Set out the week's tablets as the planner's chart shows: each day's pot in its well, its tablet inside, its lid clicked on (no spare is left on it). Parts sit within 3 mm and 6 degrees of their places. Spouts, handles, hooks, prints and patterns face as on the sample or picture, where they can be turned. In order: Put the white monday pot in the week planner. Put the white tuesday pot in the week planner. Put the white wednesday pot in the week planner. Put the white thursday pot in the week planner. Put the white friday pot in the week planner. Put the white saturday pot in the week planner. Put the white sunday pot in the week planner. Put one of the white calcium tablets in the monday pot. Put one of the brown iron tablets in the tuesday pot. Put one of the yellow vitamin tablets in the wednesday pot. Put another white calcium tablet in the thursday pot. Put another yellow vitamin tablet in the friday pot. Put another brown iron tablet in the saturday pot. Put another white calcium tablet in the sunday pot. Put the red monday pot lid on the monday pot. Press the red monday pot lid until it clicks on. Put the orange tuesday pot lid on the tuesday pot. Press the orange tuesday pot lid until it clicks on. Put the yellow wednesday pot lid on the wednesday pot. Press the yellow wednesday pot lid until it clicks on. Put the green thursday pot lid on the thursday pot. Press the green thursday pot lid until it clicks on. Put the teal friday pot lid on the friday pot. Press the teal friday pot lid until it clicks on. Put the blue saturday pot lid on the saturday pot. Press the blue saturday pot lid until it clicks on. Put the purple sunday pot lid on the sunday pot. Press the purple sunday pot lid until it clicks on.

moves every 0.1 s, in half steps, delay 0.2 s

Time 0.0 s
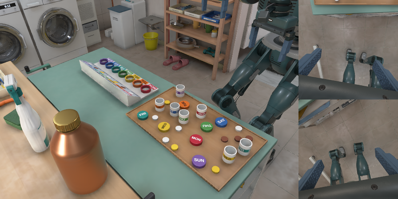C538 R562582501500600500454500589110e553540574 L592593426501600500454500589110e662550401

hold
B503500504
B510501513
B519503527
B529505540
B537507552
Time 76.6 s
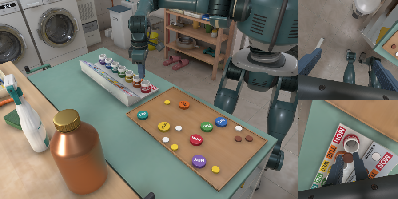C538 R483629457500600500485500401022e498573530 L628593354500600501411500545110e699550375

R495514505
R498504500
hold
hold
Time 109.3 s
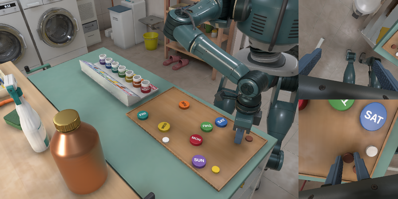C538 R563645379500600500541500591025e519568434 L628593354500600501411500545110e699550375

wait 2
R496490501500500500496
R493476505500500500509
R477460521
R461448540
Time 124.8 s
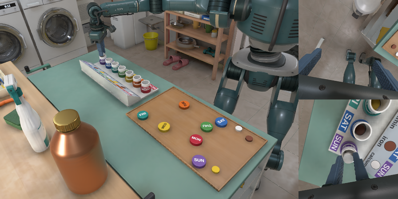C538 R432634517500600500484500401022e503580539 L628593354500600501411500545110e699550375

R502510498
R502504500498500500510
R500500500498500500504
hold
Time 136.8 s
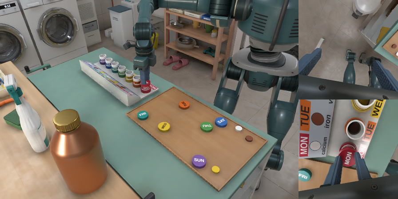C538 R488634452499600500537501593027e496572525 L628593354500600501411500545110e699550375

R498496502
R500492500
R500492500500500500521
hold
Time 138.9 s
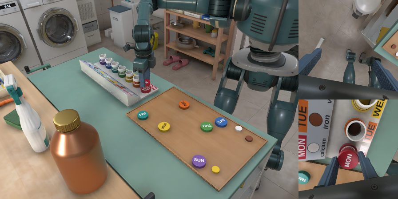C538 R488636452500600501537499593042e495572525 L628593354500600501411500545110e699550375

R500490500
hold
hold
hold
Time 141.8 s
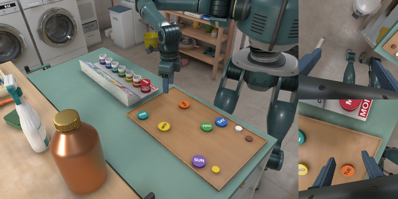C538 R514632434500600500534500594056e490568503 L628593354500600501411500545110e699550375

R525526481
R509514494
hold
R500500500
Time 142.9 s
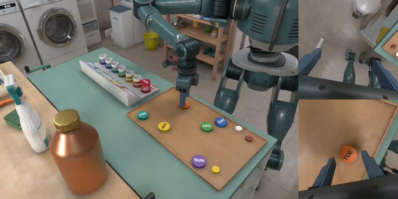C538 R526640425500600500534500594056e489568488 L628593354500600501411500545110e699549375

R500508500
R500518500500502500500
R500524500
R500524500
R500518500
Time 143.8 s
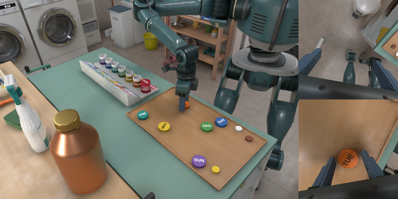C538 R525646425500600500535500594056e490570487 L628593354500600501411500545110e699549375

hold
R500502500
hold
hold
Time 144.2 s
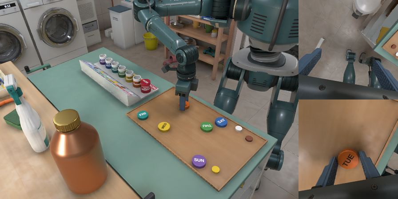C538 R525646425500600500534500594042e490570487 L628593354500600501411500545110e699549375

hold
R496490503
R491476506
R472458522500496500500
R449448540502492500500
R422442560500488502500
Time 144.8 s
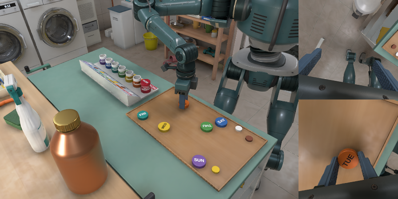C538 R525644426500600499534501594041e489570489 L628593354500600501411500545110e699549375

R403444576500484502500
R392454586502482502500
R388470587502482500500
R390488586502482500500
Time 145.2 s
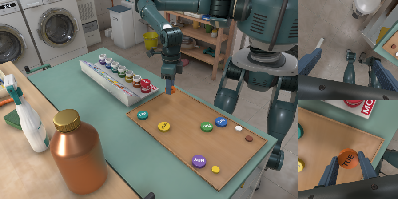C538 R507631440500600499525501597041e492569516 L628593354500600501411500545110e699549375

R396500583502482502500
R412510570502484502500e528516552
R435514551502488502500e520516531
R463514530
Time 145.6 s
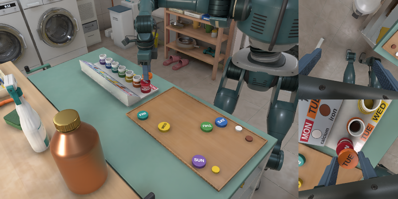C538 R485629457500600499512501599041e499573532 L628593354500600501411500545110e699550375

R482510512
R494506503
hold
hold
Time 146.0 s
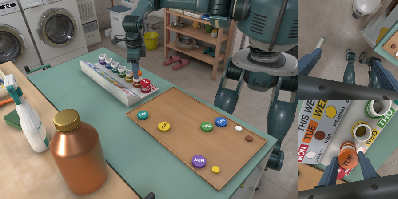C538 R478631463500600500508500600041e500574534 L628593354500600501411500545110e699550375

R502508500500498500500
R502514500
R502518500
R502516498
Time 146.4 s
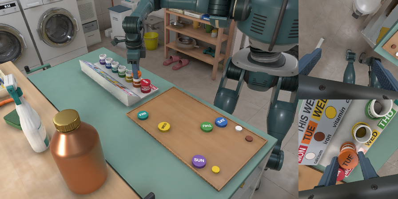C538 R479633463500600500507500600041e500574534 L628593354500600501411500545110e699550375

R500514498
R500510500
R500506500
R500504500500500500506
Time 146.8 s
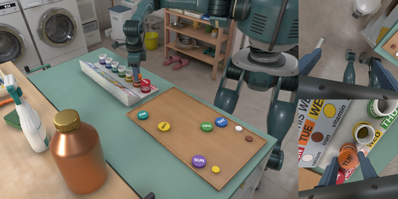C538 R479636463500600500507500600041e500574534 L628593354500600501411500545110e699550375

hold
hold
hold
R500498500
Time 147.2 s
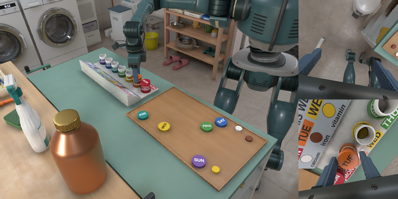C538 R479636463500600500507500600047e500574534 L628593354500600501411500545110e699550375

R500492500
R500484500
R500482500
R500484500
R500490500
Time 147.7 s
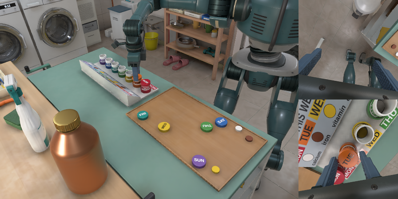C538 R479634463500600500507500600047e500574534 L628593354500600501411500545110e699550375

hold
hold
R500500500500500500480
hold
R500498500
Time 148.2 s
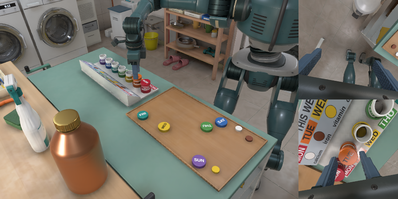C538 R479633463500600500507500600047e500574534 L628593354500600501411500545110e699550375

hold
hold
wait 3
R500510500
R500518500
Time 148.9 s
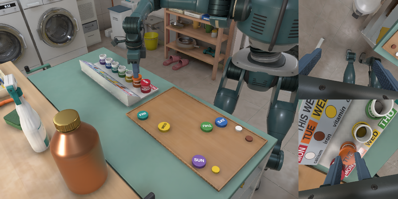C538 R479632463500600500507500600027e500574534 L628593354500600501411500545110e699550375

R500524500
R500528500
R500536500
R500542502
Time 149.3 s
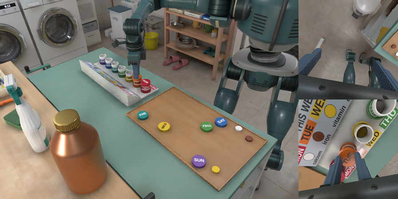C538 R479634463499600500507500600027e500574534 L628593354500600501411500545110e699550375

R500544502
R500546502
hold
R500544502
R500532502
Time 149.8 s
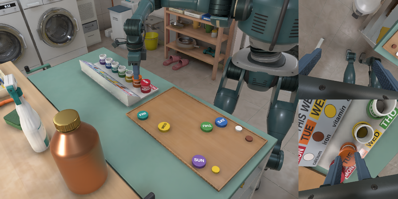C538 R479634463498600500507500600027e500574534 L629593354500600501411500545110e699550375

R500520502
R500508500
R500498500500500498500
R500494500
R500494500498500500521
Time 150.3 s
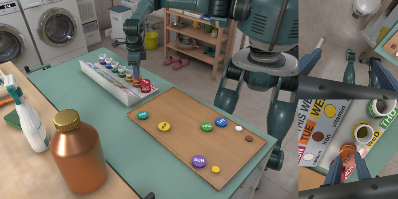C538 R479634463500600500507500600027e500574534 L628593354500600501411500545110e699550375

hold
R500498500500500500500
hold
hold
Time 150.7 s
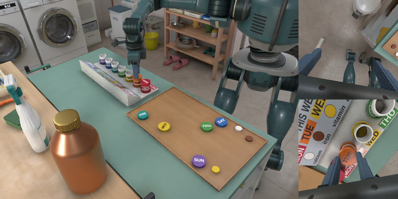C538 R479633463500600500507500600042e500574534 L628593354500600501411500545110e699550375

hold
R500502500
R500512500
R500522500
R500520500
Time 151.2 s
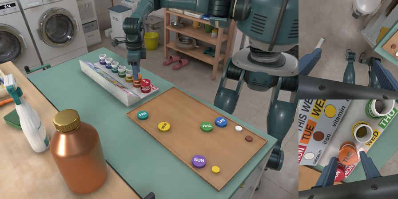C538 R479633463500600500507500600048e500574534 L628593354500600501411500545110e699550375

R500510500
hold
hold
R500500500500500500491
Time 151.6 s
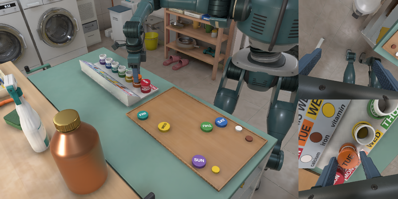C538 R479636463500600500507500600048e500574534 L628593354500600501411500545110e699550375

hold
hold
hold
hold
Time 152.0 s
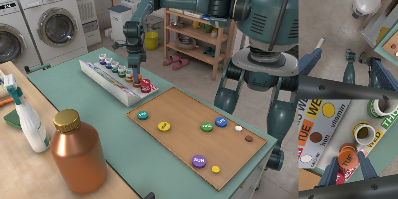C538 R479637463500600500507500600041e500574534 L628593354500600501411500545110e699550375

R500496500
R500492500
R500488500
R500490500
R500494500
hold
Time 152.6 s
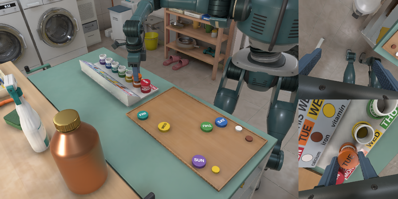C538 R479635463500600500507500600041e500574534 L628593354500600501411500545110e699550375

hold
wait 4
R502502500
hold
R500500500
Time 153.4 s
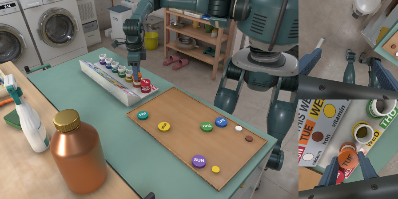C538 R479634463500600500507500600041e500574534 L628593354500600501411500545110e699550375

hold
R500500500
R500504500
R500508500
R500510500
R500510500500500500506
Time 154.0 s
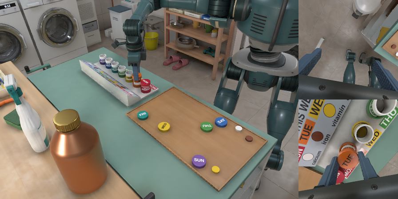C538 R479635463500600500507500600041e500574534 L628593354500600501411500545110e699550375

hold
hold
hold
R500498500
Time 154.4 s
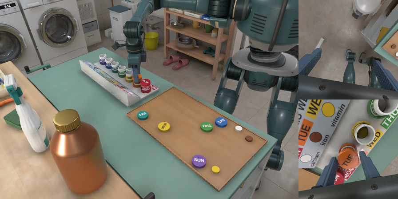C538 R479637463500600500507500600047e500573534 L628593354500600501411500545110e699550375

R500486498
R501474494500502500500
R508466478500510500500
R518468456500522500509
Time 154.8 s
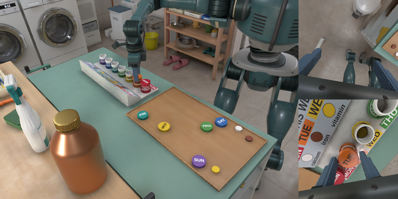C538 R479635462500600500507500600047e500573534 L628593354500600501411500545110e699550375

R530478423498538500500
R541492394498552500500
R548504377500562500500e464474387
R550510370500566500500e470470373
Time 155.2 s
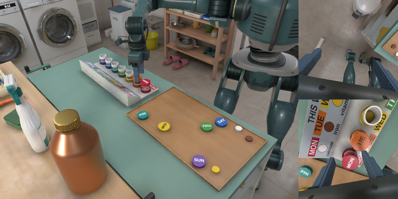C538 R484629447500600500533500595056e494571521 L628593354500600501411500545110e699550375

R552516368498568500500e481472369
R552522368498568498500
R552530370498566498500
R550532376498564498500
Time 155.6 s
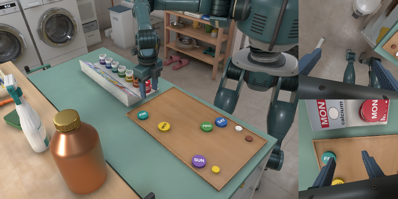C538 R493631424500600500569500573056e490566500 L628593354500600501411500545110e699550375

R542532398498554500500
R530528423498540500500
R518522454498524500500
R508514478500512498500
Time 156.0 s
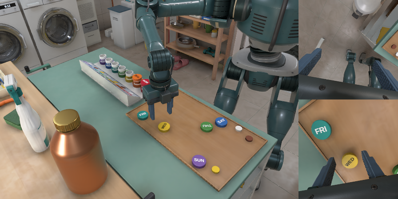C538 R502637400500600501592500538056e492566474 L628593354500600501411500545110e699550375

hold
hold
hold
hold
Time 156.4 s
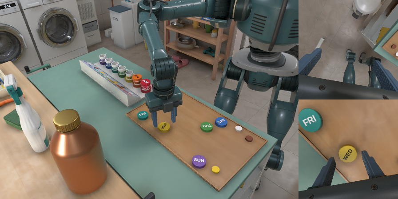C538 R504640395501600500595499530056e494568467 L628593354500600501411500545110e699550375

hold
R498500500
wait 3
R500508502
R500518502
R500526502
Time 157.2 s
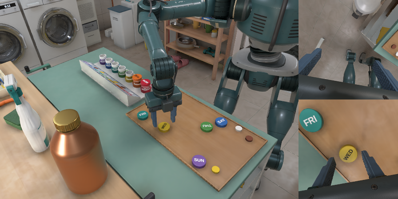C538 R504640395501600500595499531056e494568467 L628593354500600501411500545110e699550375

R500526500
R500518500
R500510500
hold
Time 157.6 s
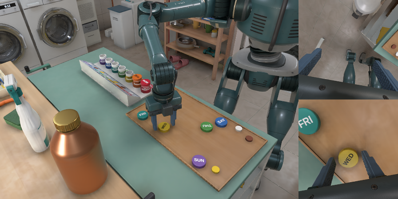C538 R504645396500600500595499531056e494570467 L628593354500600501411500545110e699550375

R500502500
R500502500498500502483
hold
R500500500500500500500
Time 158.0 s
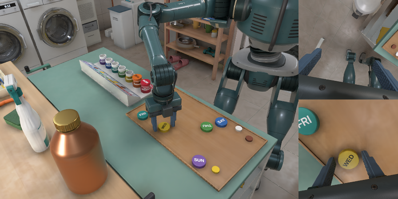C538 R503645396500600500595500531056e494571467 L628593354500600501411500545110e699550375

hold
hold
hold
R500488502
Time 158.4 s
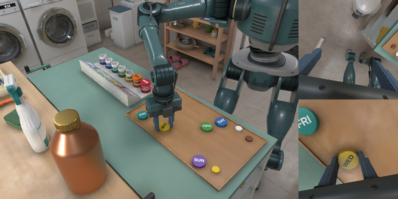C538 R504646396500600500595500531041e494571467 L628593354500600501411500545110e699550375

R497476507500496500500
R488458525500488500500
R477446547500480500500
R460438579500466500500
R449440606500454502500e480478616
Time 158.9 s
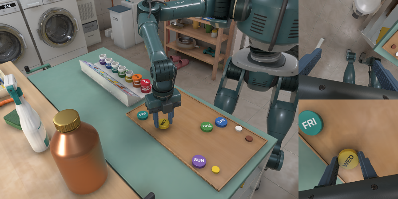C538 R503641398500600500594500534041e493569470 L628593354500600501411500545110e699550375

R444452623500448502500e486490631
R443468627502446500500e497506633
R439484630502444500500e509516631
R439496630502444502500
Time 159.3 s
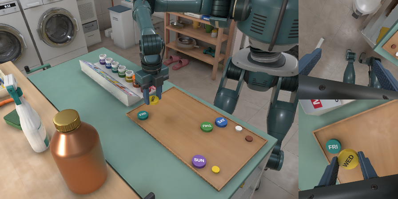C538 R492628422500600499576501565041e489566500 L628593354500600501411500545110e699550375

R440504632502444502500
R439508630504444499500
R443510625504446499500
R447512618502448500500
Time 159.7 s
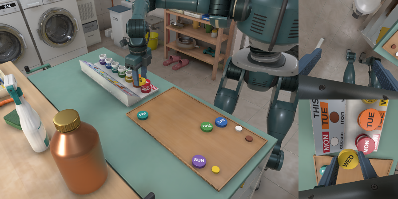C538 R482628445499600499549501587041e493570520 L628593354500600501411500545110e699550375

R459512593502458500500
R470512567502470502500
R482510534502484502500
R492508514
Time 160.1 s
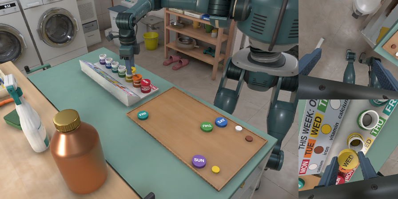C538 R471631471500600499513501599041e503575539 L628593354500600501411500545110e699550375

R498504502500498500500
hold
hold
hold
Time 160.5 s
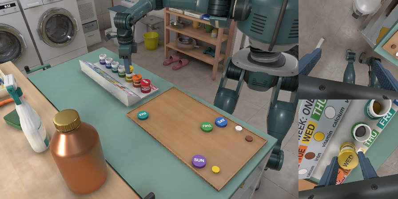C538 R469632474500600500507500600041e504575540 L628593354500600501411500545110e699550375

hold
hold
R502500498
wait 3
R500506500
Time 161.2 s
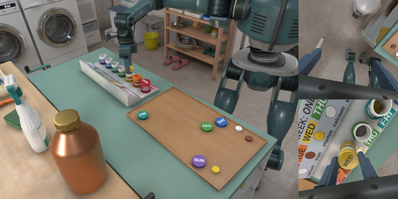C538 R469632474500600500507500600041e504575540 L628593354500600501411500545110e699550375

R500514500e500506498
R500518500e500506498
R500516500e500506498
R500514500e500502500
R500510500
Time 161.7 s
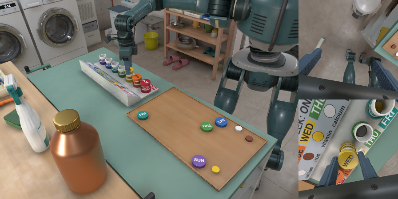C538 R469634473500600500507500600041e504576540 L628593354500600501411500545110e699550375

R500506500
R500502500500500500506
R500502500
hold
